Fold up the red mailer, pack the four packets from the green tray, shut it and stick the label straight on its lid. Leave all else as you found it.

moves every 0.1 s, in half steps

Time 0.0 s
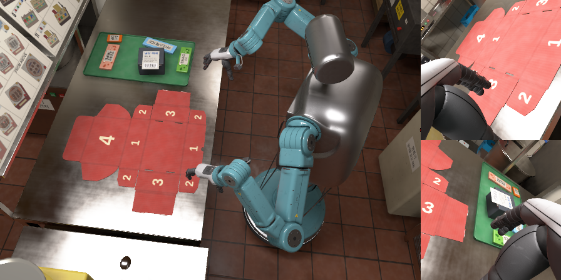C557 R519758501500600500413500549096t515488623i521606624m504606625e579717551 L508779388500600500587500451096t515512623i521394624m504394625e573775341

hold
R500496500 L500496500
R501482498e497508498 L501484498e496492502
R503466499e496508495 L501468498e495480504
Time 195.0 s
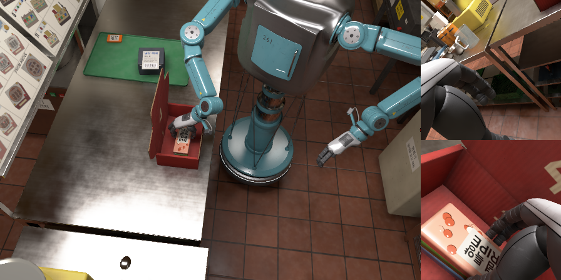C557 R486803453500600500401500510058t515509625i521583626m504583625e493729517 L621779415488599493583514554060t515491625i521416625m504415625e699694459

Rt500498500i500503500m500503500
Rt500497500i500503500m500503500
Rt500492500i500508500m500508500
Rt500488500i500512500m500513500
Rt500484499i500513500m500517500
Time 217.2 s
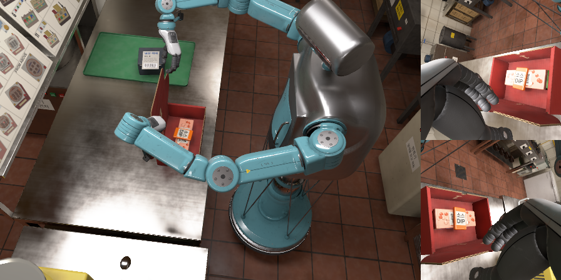C557 R469747497468594486551504414036t515522624i521572625m504573625e537700540 L460746415471594520432495427036t515479625i521428625m504428625e517718366

hold
hold
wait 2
Re502512501
Re497526501
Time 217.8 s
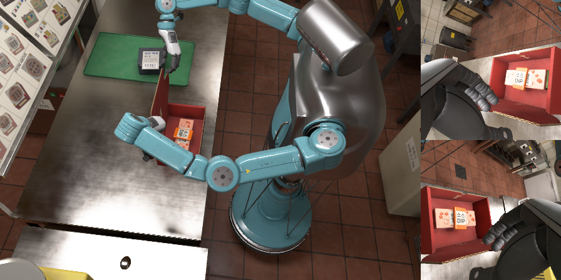C557 R469747497468594486551505414036t515522624i521572625m504573625e537701540 L460747415471594520432495427036t515479625i521428625m504428625e517718366

Re498532499
Re495532497
Re496530495
Re497534493
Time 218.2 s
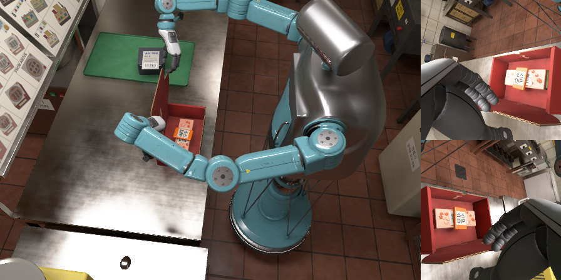C557 R469747497468594486551504414036t515522624i521572625m504573625e536707539 L460747415471594520432495427036t515479625i521428625m504428625e517718366

Re496532491
Re498526492
R500500500
hold
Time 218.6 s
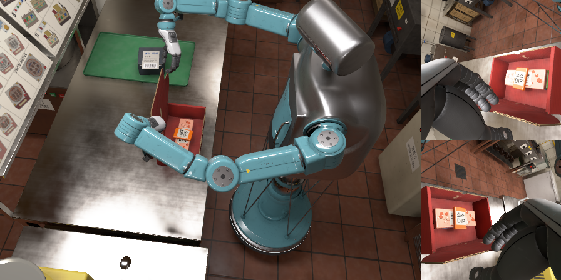C557 R469747497468594486551504414036t515522624i521572625m504573625e536712538 L460747415471594520432495427036t515479625i521428625m504428625e517718366

hold
R498520499 L499520502501500498500
R496542500501500498500 L498544503
R496556500 L500556504501500498500
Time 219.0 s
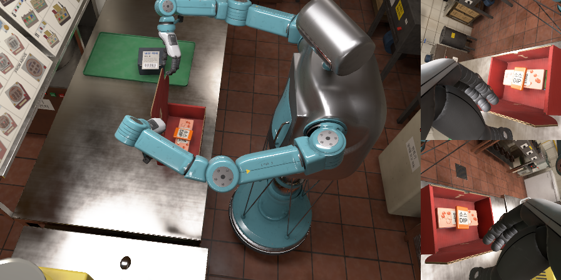C557 R469751497468594486551504414036t515522624i521572625m504573625e536714537 L460751415472594520432496427036t515479625i521428625m504428625e518720366

R497558498 L500558504
R501558498 L501558503
R501558498m500501501 L499556502
R500534500 L500534500
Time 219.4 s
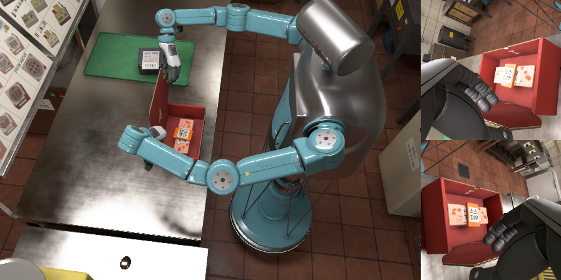C557 R469763496469594486551504414036t515522624i521572625m504573625e536720536 L460763416473594520432496427036t515479625i521428625m504428625e519725367

R500512500
hold
hold
hold
Rt500505500i500495500m500495500 Lt500494500i500504500m500505500
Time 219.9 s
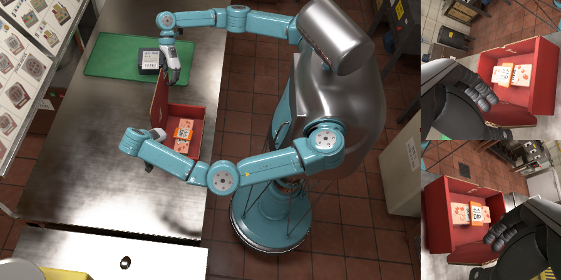C557 R469765496469594486551505414036t515521624i521572625m504573626e536721536 L460764416472594520432496427036t515479625i521428625m504428625e519726367

R501500503 L502500497
R502500504i500495500m500498500 Lt500494500i500504500m500505500
R504500505t500501500i500495500m500501499 L502500497t500500499i500504500m500505500
R504500505t500498500i500495500 L502500497t500501500i500504500m499500500
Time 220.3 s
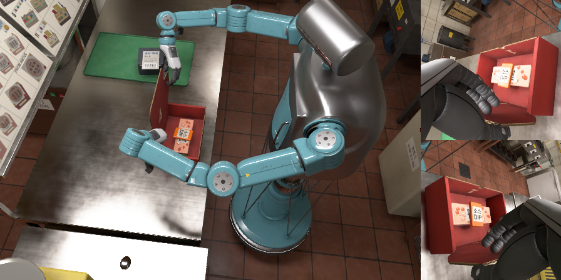C557 R469765497469594486551505414028t515526624i521567625m504570626e537721537 L461764415472594520432496427027t515474625i521432625m504433626e519726366

R505500503499502502500i500495500 L503502495502498501500i500504500
R514500500495510504500i500495500 L516502494505490503500i500504500
R528500497491520506500i500495500 L529502495510480504500i500504500
R537502490488528507500i500495500 L538502500514472504500i500504500m501500500
